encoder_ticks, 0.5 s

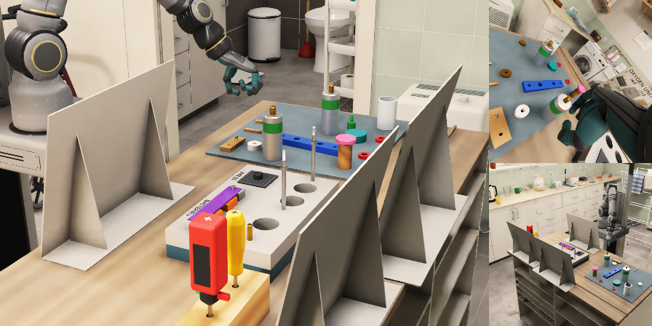R joints -67 16 -21 120 -37 14 59, 386 307 162, -1 0 -100, 92 39 -1, 7, tips 14 26 90, 15 54 92, 5 36 62. Torso joints 584. Base. Camera 1145 -1138 689, -43 81 -39, 89 46 -1
1290,2235,1808,3410,1624,2208,2719,7,14,26,90,15,54,92,5,36,62,584,0,0,2048

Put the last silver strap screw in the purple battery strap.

1005,2502,1675,3322,1566,2195,3119,7,15,25,90,14,53,91,5,36,62,584,0,0,2048
